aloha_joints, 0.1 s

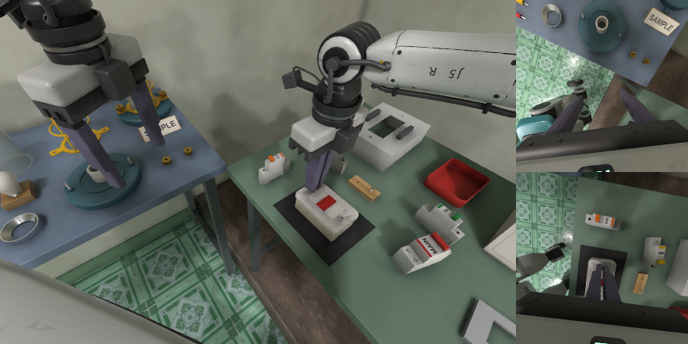R joints 102 3 -105 74 -74 80 11, 481 32 70, 0 0 -100, 84 -54 0, 5. L joints 102 73 -78 124 -73 107 -36, 339 310 178, 1 -1 -100, 100 0 1, 90. Torso joints 340. Base. Head 21 48. Camera 144 28 458, 63 24 -74, 35 -94 0
[1.784, 1.274, -1.362, 2.170, -1.279, 1.863, -0.625, 0.70, 1.785, 0.050, -1.831, 1.299, -1.294, 1.392, 0.194, 0.04, 0.340, 0.000, 0.000, 0.000, 0.359, 0.838]

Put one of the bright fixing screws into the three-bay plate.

[1.784, 1.274, -1.362, 2.170, -1.278, 1.863, -0.625, 0.70, 1.790, 0.052, -1.830, 1.310, -1.294, 1.393, 0.202, 0.00, 0.340, 0.000, 0.000, 0.000, 0.359, 0.838]
